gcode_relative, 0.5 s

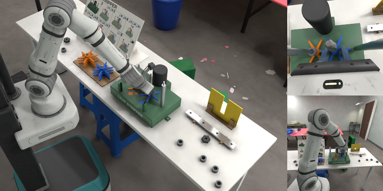R 498 -203 107, 52 13 -84, 24 -97 0, 37. Base. Camera -46 -1087 1252, 33 57 -75, 87 -49 1

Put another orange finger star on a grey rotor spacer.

G91 G1 X-76.0 Y32.3 Z36.9 A0.0 B0.0 C7.5 S36.7
